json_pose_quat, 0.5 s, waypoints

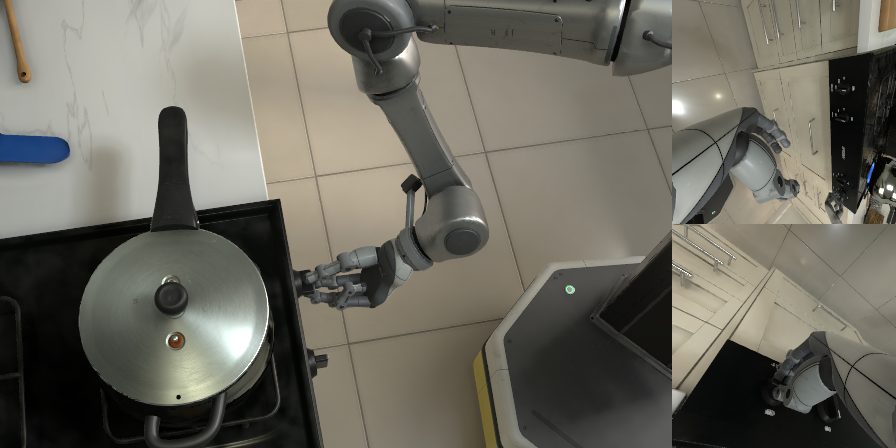R 448 -497 850, 77 -63 0, 15 17 -97, 4, tips 17 41 134, 26 60 134, 7 62 135, -11 46 60. L 584 178 917, -18 -98 0, -49 9 87, 50, tips 13 -18 134, 26 -84 136, 7 -84 136, -11 -43 71. Base. Camera 828 -215 2105, -35 -23 -91, -63 77 5
{"right": {"position": [0.448, -0.497, 0.850], "rotation": [0.375, -0.227, 0.668, -0.601], "gripper": 0.004, "thumb": [0.017, 0.041, 0.134], "index": [0.026, 0.060, 0.134], "middle": [0.007, 0.062, 0.135], "ring": [-0.011, 0.046, 0.060]}, "left": {"position": [0.584, 0.178, 0.917], "rotation": [0.698, 0.663, -0.242, 0.122], "gripper": 0.050, "thumb": [0.013, -0.018, 0.134], "index": [0.026, -0.084, 0.136], "middle": [0.007, -0.084, 0.136], "ring": [-0.011, -0.043, 0.071]}, "base": [0.000, 0.000, 0.000]}

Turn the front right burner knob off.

{"right": {"position": [0.448, -0.499, 0.849], "rotation": [0.544, -0.006, 0.707, -0.451], "gripper": 0.000, "thumb": [0.015, 0.082, 0.111], "index": [0.022, 0.043, 0.126], "middle": [0.005, 0.041, 0.123]}, "left": {"position": [0.584, 0.178, 0.918]}}
